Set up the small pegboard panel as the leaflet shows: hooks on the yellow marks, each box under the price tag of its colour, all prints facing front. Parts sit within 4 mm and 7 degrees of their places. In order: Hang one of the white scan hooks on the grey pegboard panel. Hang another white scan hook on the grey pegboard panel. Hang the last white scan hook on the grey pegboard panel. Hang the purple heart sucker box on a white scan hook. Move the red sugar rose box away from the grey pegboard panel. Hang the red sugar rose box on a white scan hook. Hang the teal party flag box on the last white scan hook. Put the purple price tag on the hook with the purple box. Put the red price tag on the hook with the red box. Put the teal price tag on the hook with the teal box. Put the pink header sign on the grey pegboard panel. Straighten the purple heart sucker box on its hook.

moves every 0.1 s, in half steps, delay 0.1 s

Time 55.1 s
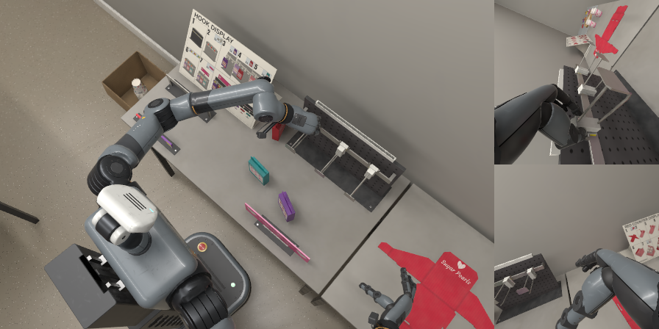C570 R580802272477562576596502527096t517487622i529606623m506607625r482607621e494813200 L540823399537584540415514550008t517472623i525439624m506455564r486457557e417803402

L509518511499500498500
L505520506499500498500
L503520500
L500522500
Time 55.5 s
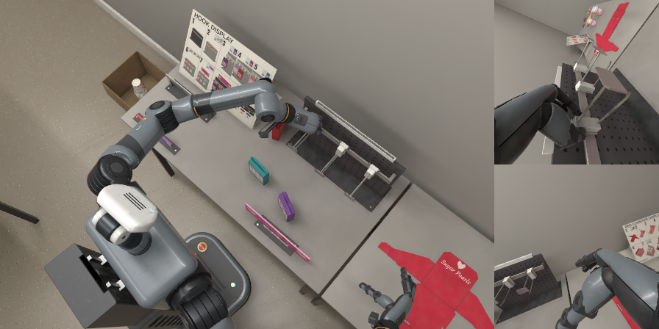C570 R580802272477562575596502527096t517487622i529606623m506607625r482607621e494813200 L541828401538584540415515550008t517472623i525439624m506455564r486457557e418805401

L498522501
L498520501
L500516500
L500512500
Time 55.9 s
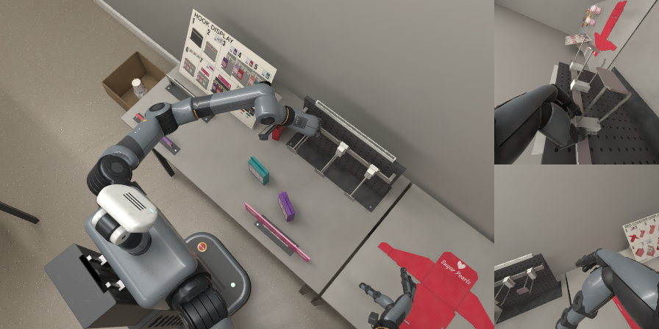C570 R580802272477562575596502527096t517487622i529606623m506607625r482607621e494813200 L541832401538583540415515550008t517472623i525439624m506455564r486457557e417807400

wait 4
Lt501494499i499506498
Lt500501500i500501500
Li500499500
Lt500501500i500498500
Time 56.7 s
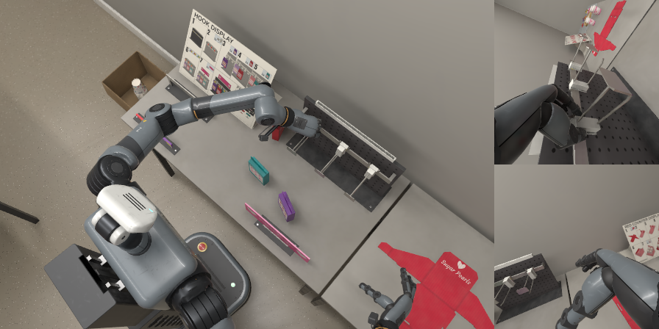C570 R580802272477562576596502527096t517487622i529606623m506607625r482607621e493813200 L541833400538583540415515550010t517473623i525439625m506455564r486457557e417807400

Lt500502500i500498500
Lt500503500i500497500
Lt501508500i501491500m500501504r500501504
Lt501505500m500501507r500502506
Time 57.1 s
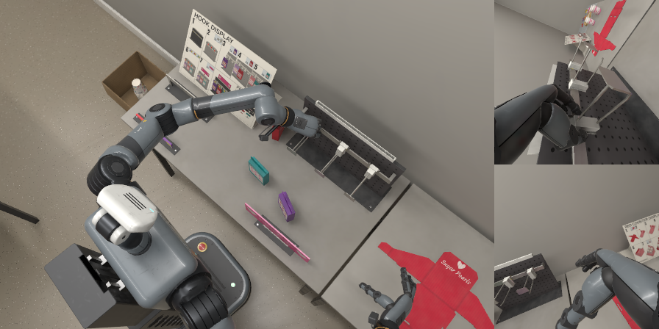C570 R580802272477562575596502527096t517487622i529606623m506607625r482607621e494813200 L541833401538583540415515550014t516476623i525435625m506455564r486457557e417807400

Lt500503500m500501507r500502507
Lm500500506r500501505
L496492495i500499500m500500504r500500504
L491480489m500500503
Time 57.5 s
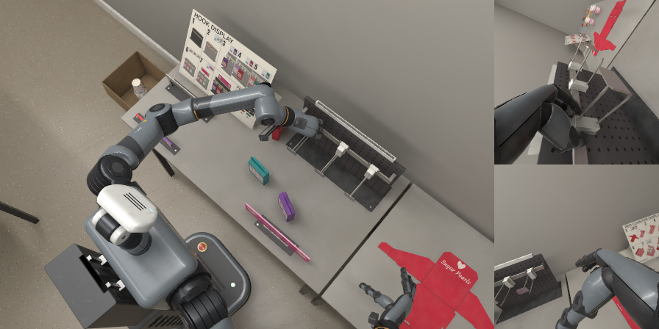C570 R580802272477562575596502527096t517487622i529606623m506607625r482607621e494813200 L541833401538583540415515550021t517480623i526428625m506457572r487460565e417807400

L484468485
L480458480
L480456480
L484464485
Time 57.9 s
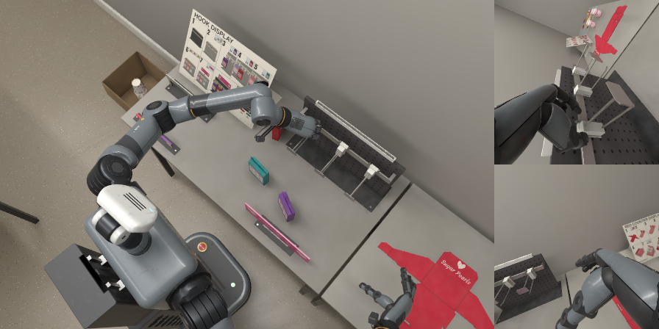C570 R580802272477562575596502527096t517487622i529606623m506607625r482607621e494813200 L538825397538583540415515550022t517480623i526427625m506457574r487459566e415806401

L491478489
hold
hold
hold
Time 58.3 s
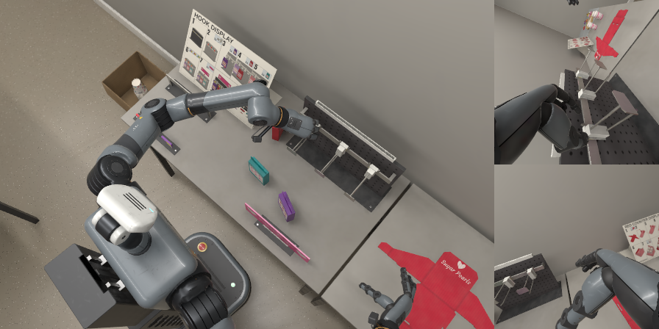C570 R580802272477562576596502527096t517487622i529606623m506607625r482607621e494813200 L536821395538583540415515550022t517480623i526427625m506457574r487459566e414804402

hold
Li500499500
Lt500504501i500495502m500500505
Lt500513502i501484502m500497521
Lt500524500i502478500m500476541
Lt500527498i503474497m500444542
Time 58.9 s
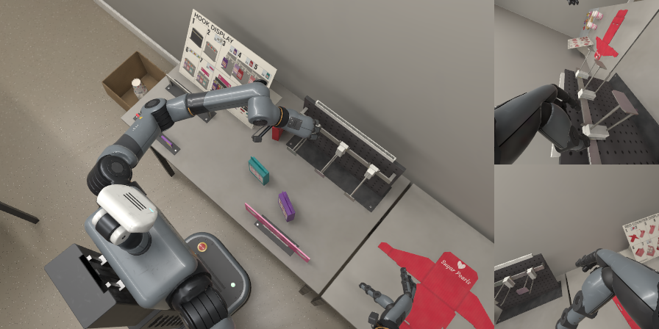C570 R580802272477562575596502527096t517487622i529606623m506607625r482607621e494813200 L536822395538583540415515550037t517489625i527416627m506456590r487459566e415804402

Lt500520497m500447526
Lm500462507
Lm500483500
hold
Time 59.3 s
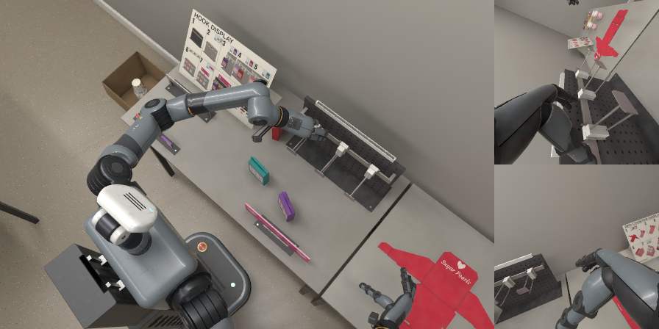C570 R580802272477562575596502527096t517487622i529606623m506607625r482607621e494813200 L536822395538583540415515550096t517513622i529395624m506398625r487459566e415804402

hold
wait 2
Lt500496501i500501500m500501499
L496496498505504503500t500495502m500501500
L493494498509508508500t500492502i500502501m500503500
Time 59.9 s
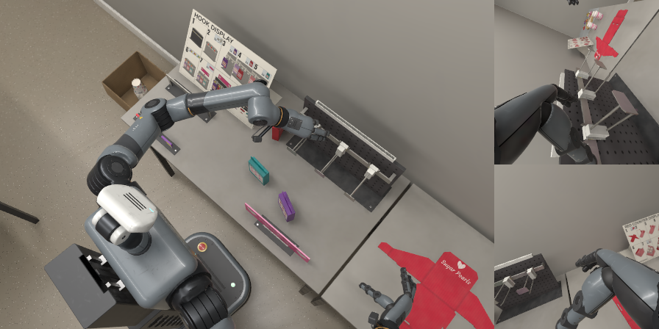C570 R580802272477562575596502527096t517487622i529606623m506607625r482607621e494813200 L536822395538583540415515550096t517511622i529397624m506394624r487459566e415804402

L490490495513514509500t500491501i500505500m500508500
L486490493517518514500t500491501i500505500m500512500
L486488493522520516500t500490500i499510500m500512500
L485488492523522517500t500495499i499510499m500512500
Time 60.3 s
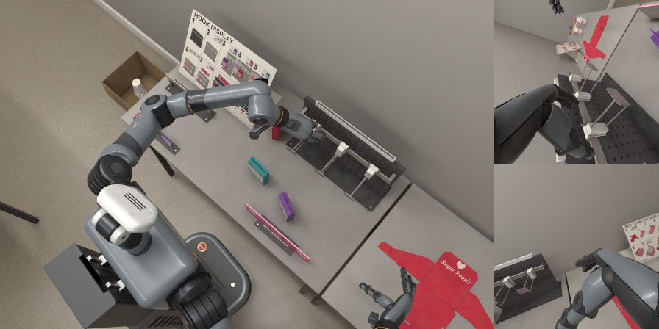C570 R580802272477562575596502527096t517487622i529606623m506607625r482607621e494813200 L534819394536582545421501561080t517500624i528404625m506404625r487459566e416801404

L487486491523524517500t500492499i499510499m500511500
L487488491523524517500t500495500i499508500m500505500
L488490492523524514500t500494500m500505500
L488488492522526513500i500502500m500502500
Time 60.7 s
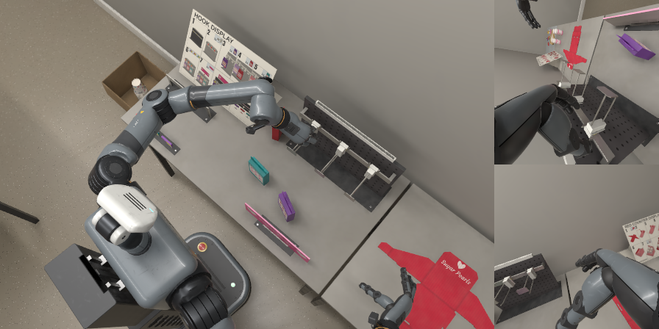C570 R580802272477562576596502527096t517487622i529606623m506607625r482607621e494813200 L531817392535577553434480572060t517492623i527416625m506415625r487459566e418795405

L489490491522528513500t500493500i500503500m500504500r500500498
L489490491522528513500t500499500i500500499m500501500r500500501
L489490491522526513500i500501500r500500501
L490492488520528511500i500499500
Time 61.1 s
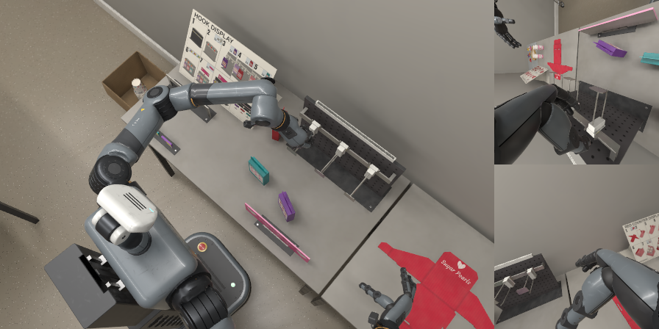C570 R580802272477562575596502527096t517487622i529606623m506607625r482607621e494813200 L528814391540571558452462579052t517487624i527419624m506418625r487460566e420791406

L491492489519528510500
L491494489519528510500
L491494489519530510500
L491494489519530510500
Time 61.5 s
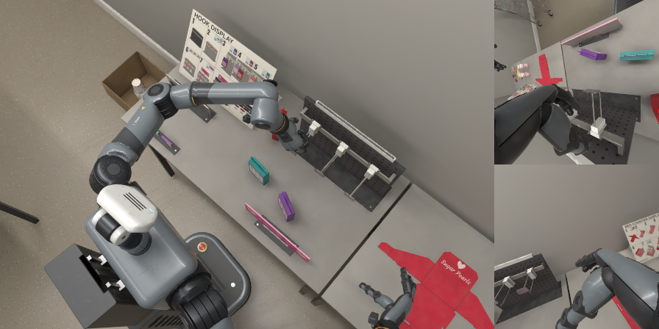C570 R580802272477562575596502527096t517487622i529606623m506607625r482607621e494813200 L527813388547566559473447581054t517489623i527418625m506418625r487459567e421787406

L492494491521530509500
L494494490519532507500
L492496488517532507500
L492496488517530507500
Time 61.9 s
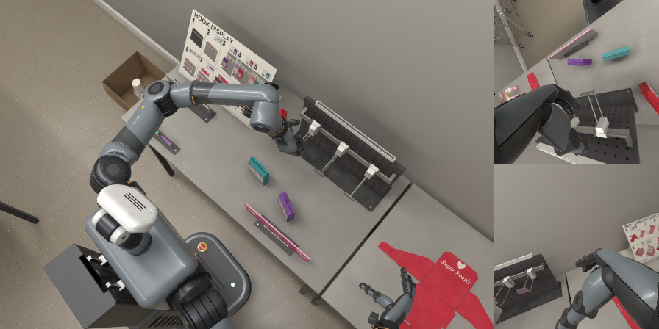C570 R580802272477562576596502527096t517487622i529606623m506607625r482607621e494813200 L525811386557560555496435576054t517489623i527418625m506418625r487459567e422785406

L494496490517530507500
L494498490517532507500
L495500488518532506500
L494500487518532506500
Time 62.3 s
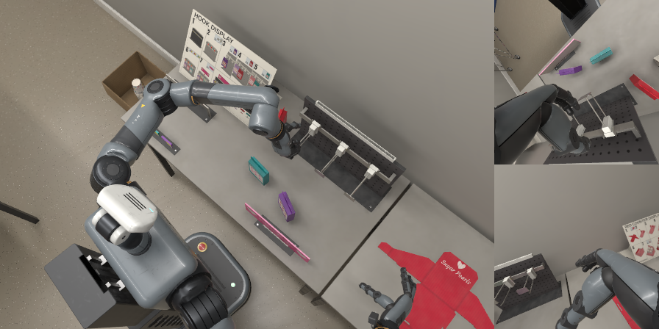C570 R580802272477562575596502527096t517487622i529606623m506607625r482607621e494813200 L524811383567557548516426565054t517489623i527418625m506418625r487459567e422783407

L494498487515534505500
L495498488515534505500
L494500490517532504500
L495502488515532503500
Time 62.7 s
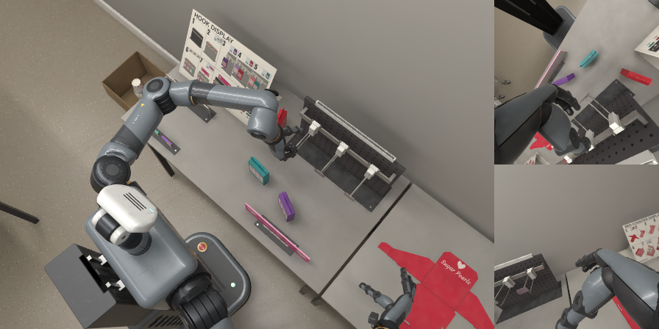C570 R580802272477562575596502527096t517487622i529606623m506607625r482607621e494813200 L524810380576554537534420549054t517489623i527418625m506418625r487459567e422781407

L495502488514534504500
L495502488514534504500
L495504485514532504500
L495504485514532504500
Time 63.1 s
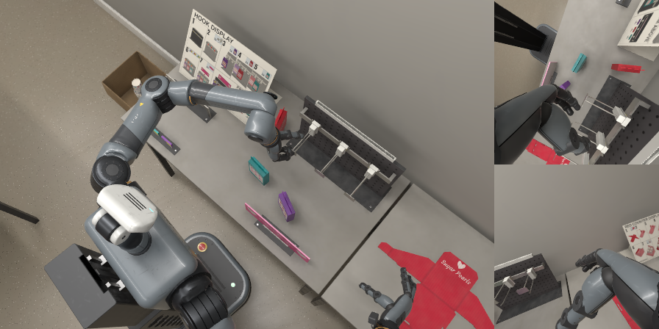C570 R580802272477562575596502527096t517487622i529606623m506607625r482607621e494813200 L523811377582553522546416530054t517489623i527418625m506418625r487459567e421780407

L497504487513532502500
L496504490513528502500
L496502493510522502500
L498500494506514500500
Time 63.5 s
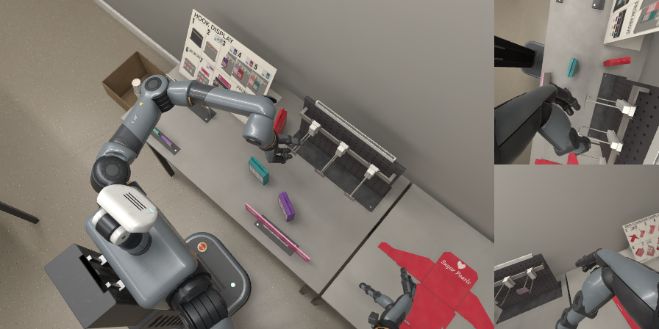C570 R580802272477562575596502527096t517487622i529606623m506607625r482607621e494813200 L522812374584553509552415511054t517489623i527418625m506418625r487459567e421779408

L500500497503508500500
L500500500
hold
hold
L497502497503506500500
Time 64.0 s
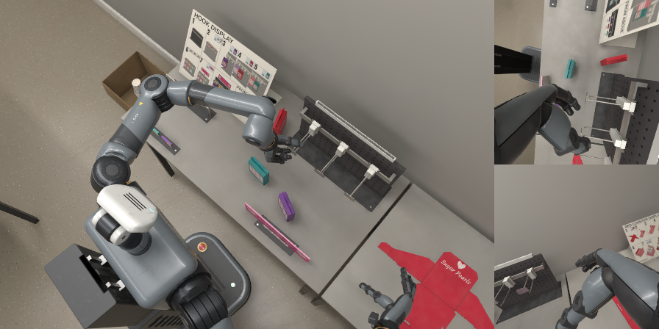C570 R580802272477562575596502527096t517487622i529606623m506607625r482607621e494813200 L522812373585553505553415506054t517489623i527418625m506418625r487459567e421779408

L498504494506514500500
L498506491508522501500
L498506489511528501500
L497508487514532501500
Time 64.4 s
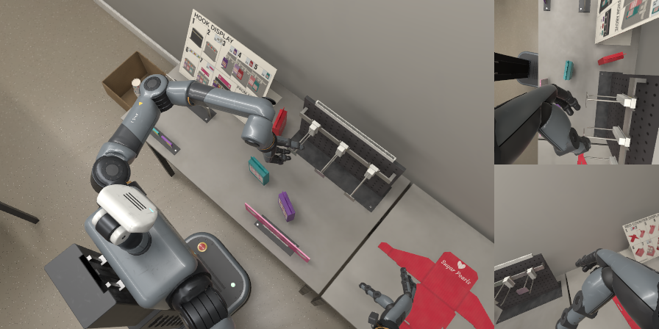C570 R580802272477562575596502527096t517487622i529606623m506607625r482607621e494813200 L522813372585553499553415498054t517489623i527418625m506418625r487459567e420779408

L495508485516534500500
L497510484516536500500
L497510484514536501500
L495510485514536501500
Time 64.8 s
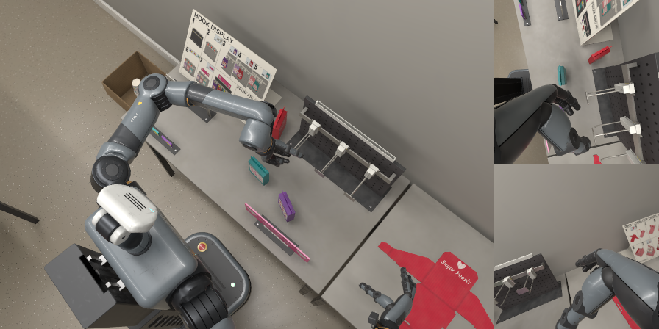C570 R580802272477562575596502527096t517487622i529606623m506607625r482607621e494813200 L521815368582554484550417475054t517489623i527418625m506418625r487459567e420778408

L495512485516536500500
L495514485514536498500
L497512487514534498500
L497512487514534498500
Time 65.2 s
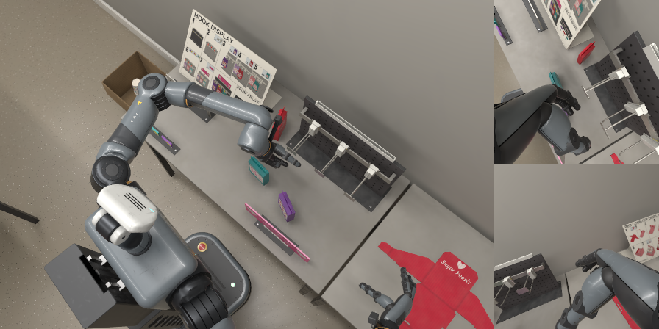C570 R580802272477562575596502527096t517487622i529606623m506607625r482607621e494813200 L520817364576557468540421454054t517489623i527418625m506418625r487459567e419778409

L497514484514536498500
L497516484516536497500
L495516485516534497500
L497516487516534497500
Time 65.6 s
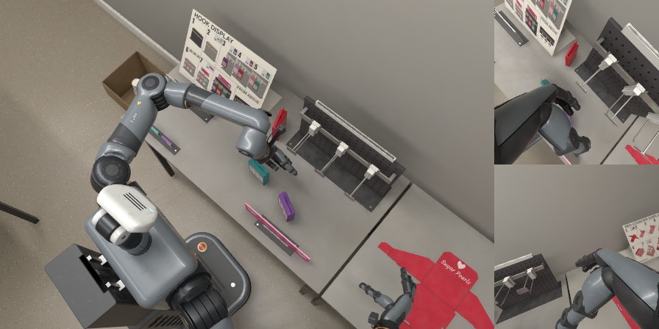C570 R580802272477562575596502527096t517487622i529606623m506607625r482607621e494813200 L519821361566560455524427436054t517489623i527418625m506418625r487459567e418779409

L497518487516534497500
L497518487516534497500
L497520487515534495500
L497520487516534494500
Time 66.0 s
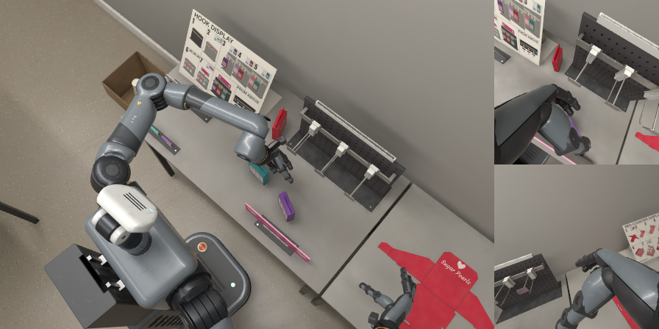C570 R580802272477562575596502527096t517487622i529606623m506607625r482607621e494813200 L518824357555565447504435424054t517489623i527418625m506418625r487459567e417779409

L495520488516534494500
L496522490516534494500
L496524490516534494500
L496522490518534493500
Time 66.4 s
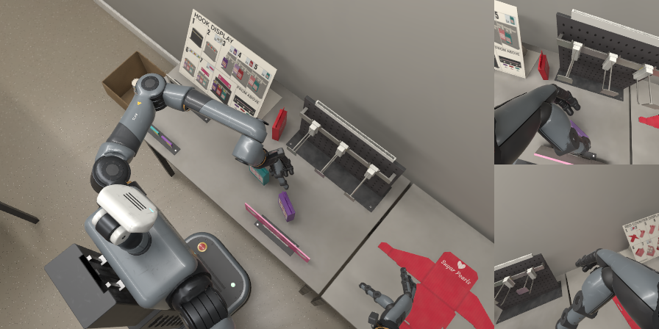C570 R580802272477562575596502527096t517487622i529606623m506607625r482607621e494813200 L517829355543569442481444419054t517489623i527418625m506418625r487459567e416780409

L496524490518534493500
L496526490516534491500
L496524493516532491500
L496526495518532490500
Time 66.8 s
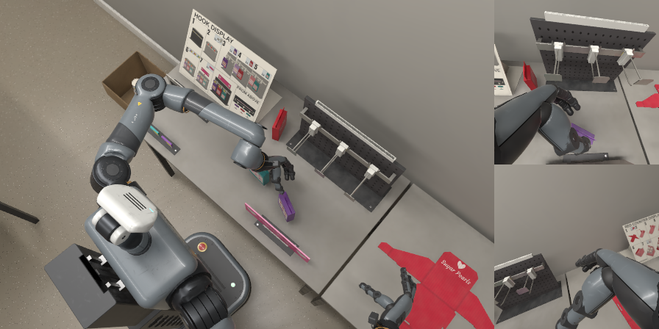C570 R580802272477562575596502527096t517487622i529606623m506607625r482607621e494813200 L516835352532575442457457421054t517489623i527418625m506418625r487459567e415781409

L498528494516532488500
L499528496516532488500
L499528498516532488500
L497530500516532488500
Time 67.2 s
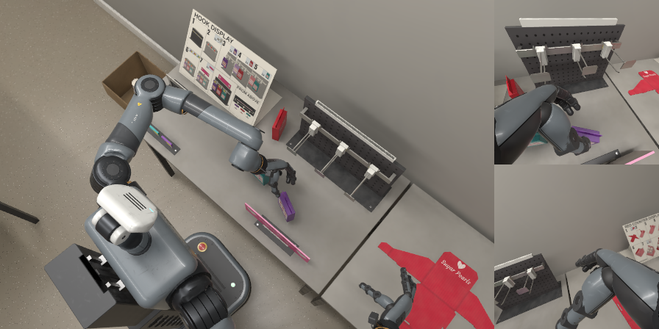C570 R580802272477562575596502527096t517487622i529606623m506607625r482607621e494813200 L515841351524580445435471430054t517489623i527418625m506418625r487459567e414782410

L497532503516532488500
L498532504518532487500
L500534506517530486500
L500532506515528487500
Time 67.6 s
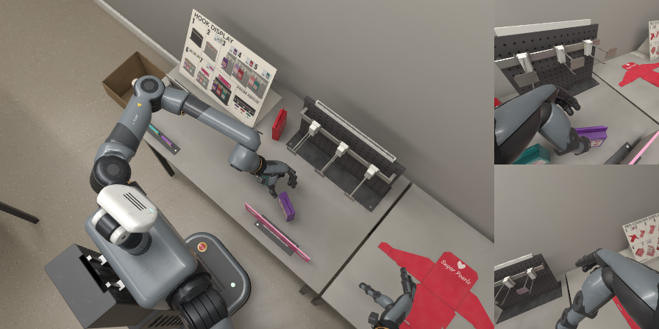C570 R580802272477562575596502527096t517487622i529606623m506607625r482607621e494813200 L515848352518585450418486445054t517489623i527418625m506418625r487459567e412783410

L501530507514526488500
L501522507511520491500
L500514503506514495500
L500508503503506497500
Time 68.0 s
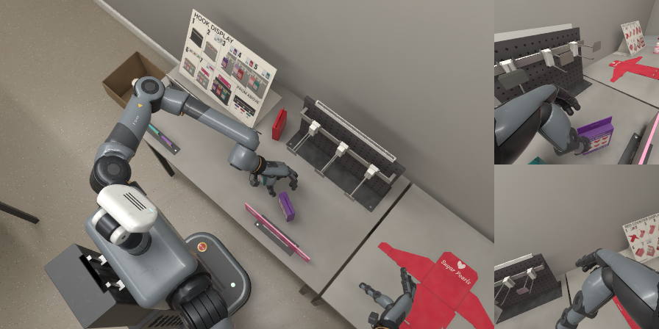C570 R580802272477562575596502527096t517487622i529606623m506607625r482607621e494813200 L515854353517588456408498461054t517489623i527418625m506418625r487459567e412785410

L500504500502502499500
hold
hold
hold
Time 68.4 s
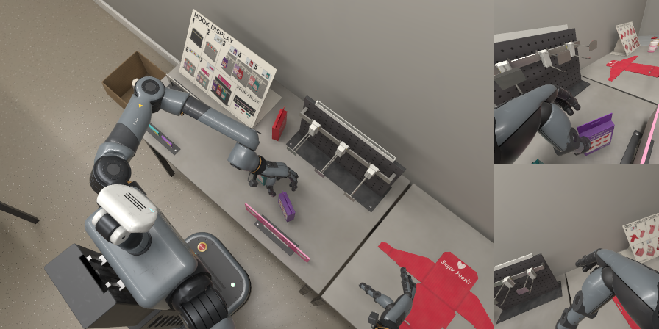C570 R580802272477562575596502527096t517487622i529606623m506607625r482607621e494813200 L515856353517589457407500464054t517489623i527418625m506418625r487459567e412785410

L503512495
L505526488
L506538482499498498500
L507542481
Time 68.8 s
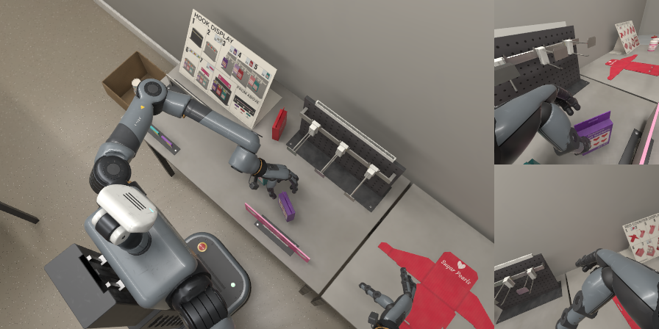C570 R580802272477562575596502527096t517487622i529606623m506607625r482607621e494813200 L515859352517588456407500464054t517489623i527418625m506418625r487459567e413787409

L507540483
L507534483500498500500t500497500i500503500m500503500
L505528485t500495500i500505500m500505500
L504522489t500495500m500505500
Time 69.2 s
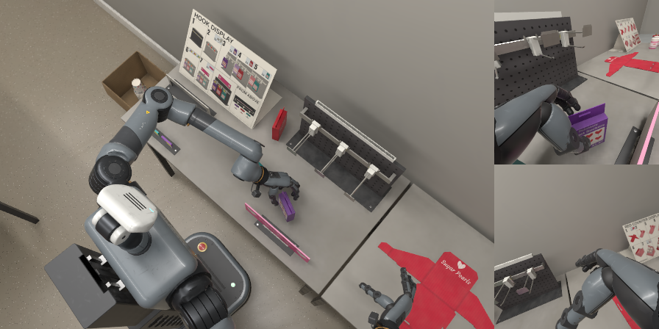C570 R580802272477562575596502527096t517487622i529606623m506607625r482607621e494813200 L517868348517588456407500463051t517487623i527419625m506419625r487459567e416794406

L502512496500500500500t500496500i500505500m500505500
Lt500496500i500505500m500505500
Lt500496500i500505500m500505500
Lt500496500i500505500m500505500
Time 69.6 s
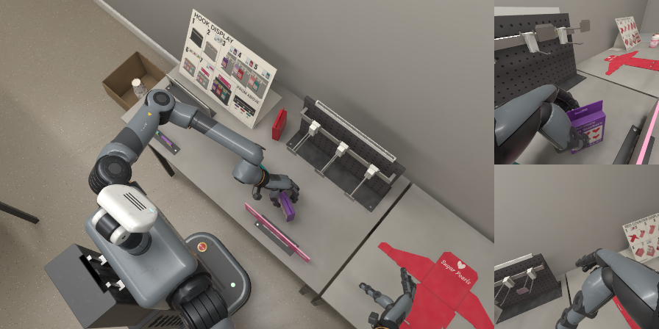C570 R580802272477562575596502527096t517487622i529606623m506607625r482607621e494813200 L517870347517588456407500463040t517482624i526426625m506426625r487459567e417796405

Lt500496500i500505500m500505500
Lt500496500i500505500m500505500
Lt500496500i500505500m500505500
L500500500t500496500i500505500m500505500
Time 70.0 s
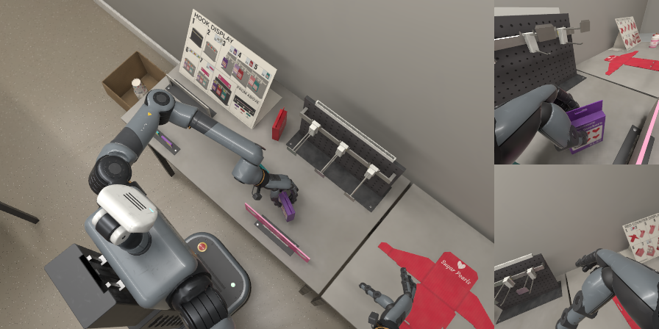C570 R580802272477562575596502527096t517487622i529606623m506607625r482607621e494813200 L517870347517588456407500463029t517477624i525432625m506432625r487459567e417796405

Lt500496500i500505500m500505500
Li500502499m500502499
Lt501487497i500505498m500505497r500500498
Lt502478494i499509497m500509496r500500497
L500498500t502476493i499510497m500510496r500500497
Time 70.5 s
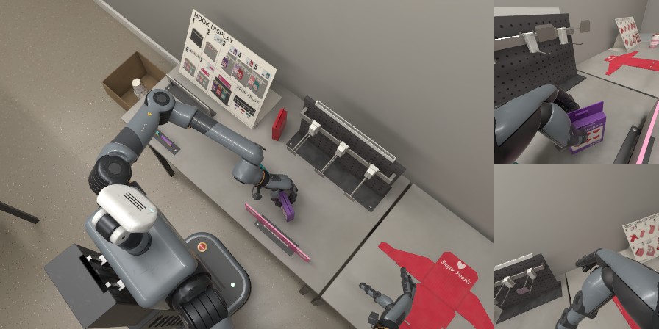C570 R580802272477562575596502527096t517487622i529606623m506607625r482607621e494813200 L517870347517588456407500463024t517476624i525435624m506435624r487459566e417796405

L500480500i499512497m500512496r500500497
L503462495t502477493r500500497
L519464473500496500500r500500497
L532476451500492500500r500500497
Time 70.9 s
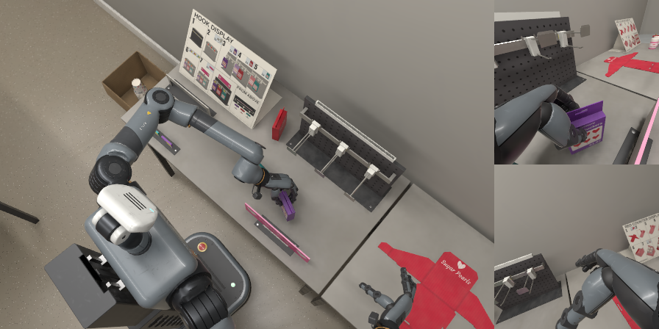C570 R580802272477562575596502527096t517487622i529606623m506607625r482607621e494813200 L518866346518588456407500463022t517474624i525436625m506436625r487459562e417794406

L533490450500490500500
L527496461500492500500r500499497
L516500473500494500500
L511500482
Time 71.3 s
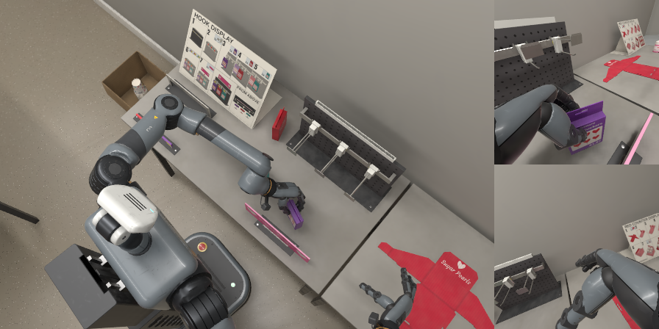C570 R580803272477562576596502527096t517487622i529606623m506607625r482607621e494813200 L524863337520588457410500457022t517474624i525436625m506436625r487459559e424798401

L511502480500496500500r500499499
L514502477502494499500
L511502482
L506500492500498500500
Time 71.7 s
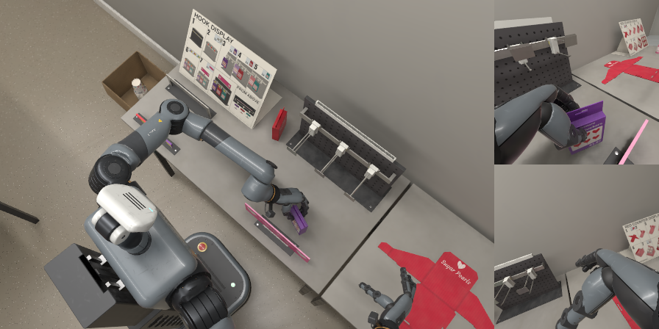C570 R580802272477562575596502527096t517487622i529606623m506607625r482607621e494813200 L527863332522588458411500454022t517474624i525436625m506436625r486458557e428800398

L502500499
hold
hold
hold
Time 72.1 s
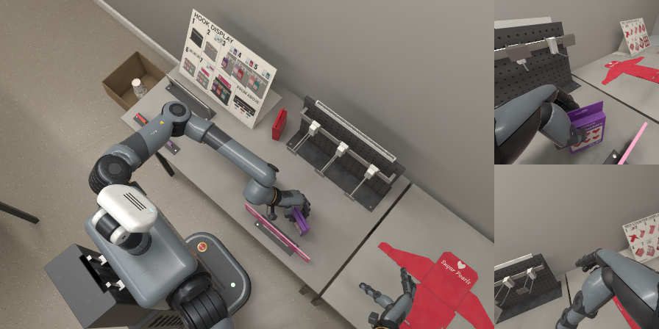C570 R580802272477562575596502527096t517487622i529606623m506607625r482607621e494813200 L528863331522588458412500453022t517474624i525436625m506436625r486458557e429801397

L500510500
L500520500
L500524500499502498500
L500522500
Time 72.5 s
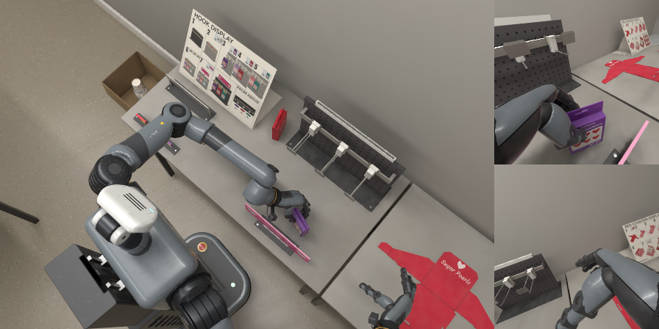C570 R580802272477562576596502527096t517487622i529606623m506607625r482607621e494813200 L528866331522588458412500453022t517474624i525436625m506436625r486458557e429802396

L498518501
L498514501
hold
L500502500
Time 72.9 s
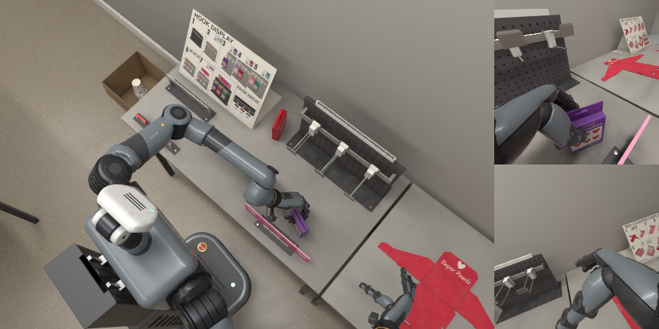C570 R580802272477562575596502527096t517487622i529606623m506607625r482607621e494813200 L528870331522588458411500454022t517474624i525436625m506436625r486458557e429804396

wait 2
Lt502482495i499509497m500509496
Lt501494499i500503499m500503499
Lt500501500i500499500m500499500
Lt500501500i500499500m500499500
Lt500501500i500498500m500498500
Lt500502500i500498500m500498500
Lt500505500i501494500m500493500r500501501
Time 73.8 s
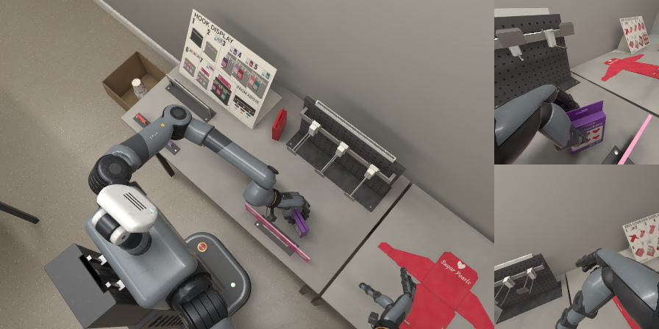C570 R580802272477562576596502527096t517487622i529606623m506607625r482607621e493813200 L528870331522588458411500454027t517476624i525433625m506433625r486458557e429804396

Lt500508500i501491500m500490500r500501505
Lt500505500m500492500r500502506
Lr500501506
Lr500501505
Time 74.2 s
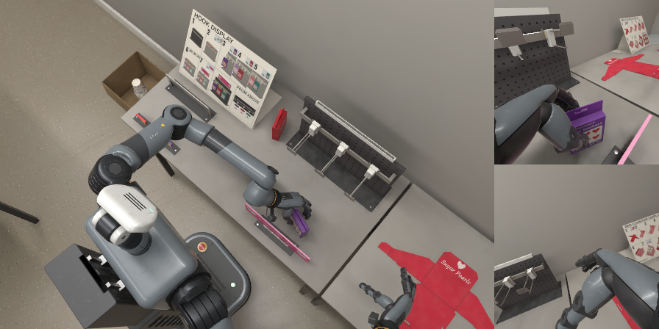C570 R580802272477562576596502527096t517487622i529606623m506607625r482607621e494813200 L528870331522588458411500454043t517483624i526424625m506424625r487459562e429804396

hold
L498496501t500502500i500498500m500499500r500500502
L497484508m500498500
L492468515i500498500
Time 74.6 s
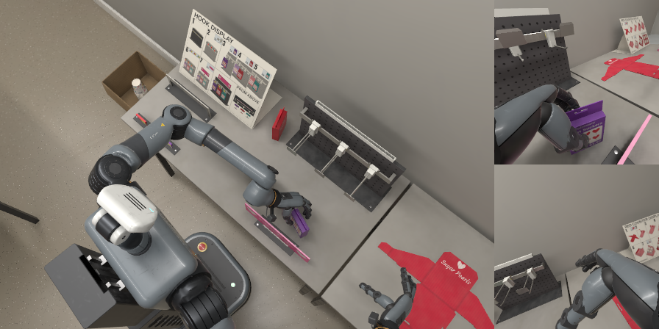C570 R580802272477562576596502527096t517487622i529606623m506607625r482607621e494813200 L528870331522588458411500454045t517484624i526423625m506423625r487460566e429804396

L487448522500500503500t500504500i500496500m500496500
L486436523
L488434510498496504500
L489442496500494506500
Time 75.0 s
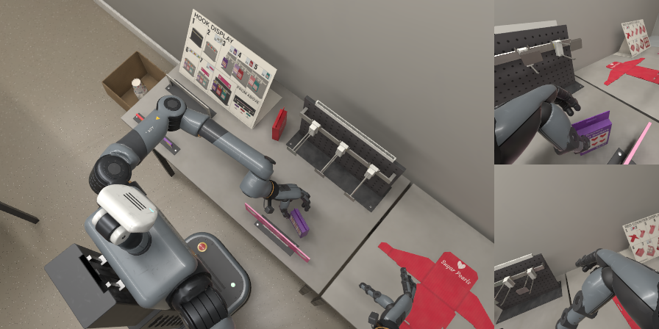C570 R580802272477562575596502527096t517487622i529606623m506607625r482607621e494813200 L525858336521588458411499453052t516488624i527419625m506419625r487460566e426797400

L489460491498496501500
L492476491496496498500
L492484494493496495500
L490486495493498492500
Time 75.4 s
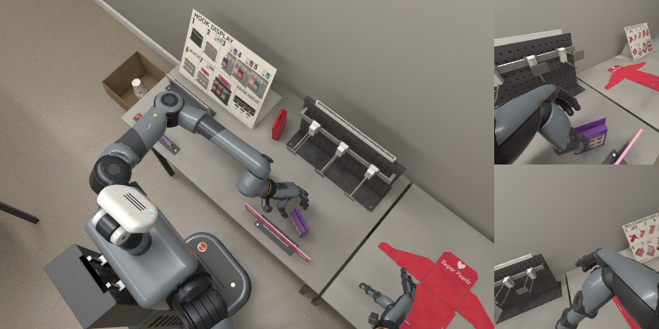C570 R580803272477562576596502527096t517487622i529606623m506607625r482607621e494813200 L523850334523587457413498450053t516488624i527419625m506418625r487460566e426794402

L489490496491498487500
L486492499486498481500
L488498508480500477500
L491506513479500479500
